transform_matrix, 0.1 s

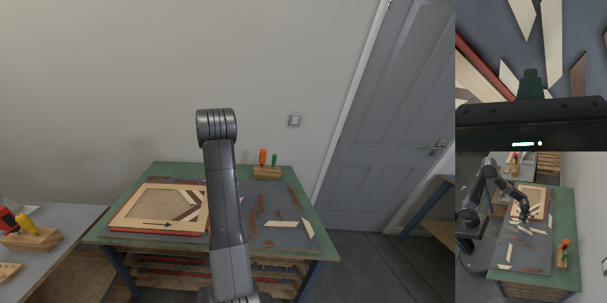R 533 63 871, 0 0 -100, -45 -89 0, 0. Base. Camera -78 8 1517, 88 6 -47, 7 -100 0
matrix: 0.895 -0.446 -0.003 0.533 -0.446 -0.895 -0.001 0.063 -0.002 0.002 -1.000 0.871; gripper: 0.000
base: 0.000 0.000 0.000

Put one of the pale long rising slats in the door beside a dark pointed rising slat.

matrix: 0.920 -0.391 -0.004 0.543 -0.391 -0.920 0.000 0.018 -0.003 0.002 -1.000 0.864; gripper: 0.039
